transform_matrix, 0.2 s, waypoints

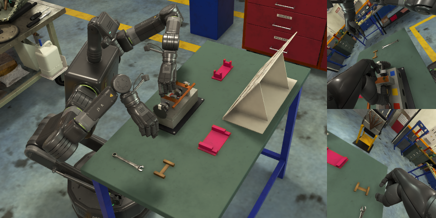R 424 -368 1051, 0 0 -100, 87 -49 0, 10, tips 15 29 125, 15 65 126, 6 44 74, -10 40 66, -21 39 59. L 404 -59 993, -1 0 -100, -1 100 0, 26, tips 16 -19 107, 17 -76 107, 7 -44 74, -10 -40 66, -21 -40 59. Camera 797 -1372 2119, -22 71 -67, 97 23 -7
right matrix: 0.492 0.871 -0.002 0.424 0.871 -0.492 0.003 -0.368 0.001 -0.003 -1.000 1.051; gripper: 0.010; thumb: 0.015 0.029 0.125; index: 0.015 0.065 0.126; middle: 0.006 0.044 0.074; ring: -0.010 0.040 0.066; little: -0.021 0.039 0.059
left matrix: -1.000 -0.015 -0.005 0.404 -0.015 1.000 0.002 -0.059 0.005 0.002 -1.000 0.993; gripper: 0.026; thumb: 0.016 -0.019 0.107; index: 0.017 -0.076 0.107; middle: 0.007 -0.044 0.074; ring: -0.010 -0.040 0.066; little: -0.021 -0.040 0.059

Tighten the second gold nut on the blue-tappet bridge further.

right matrix: 0.492 0.871 -0.002 0.424 0.871 -0.492 0.002 -0.368 0.001 -0.002 -1.000 1.052; thumb: 0.015 0.028 0.124; index: 0.015 0.065 0.125; ring: -0.010 0.040 0.065; little: -0.021 0.040 0.059
left matrix: -0.996 -0.084 0.002 0.418 -0.084 0.996 0.006 -0.027 -0.002 0.005 -1.000 1.018; gripper: 0.027; thumb: 0.016 -0.018 0.106; index: 0.017 -0.077 0.107; middle: 0.007 -0.044 0.073; little: -0.021 -0.040 0.058
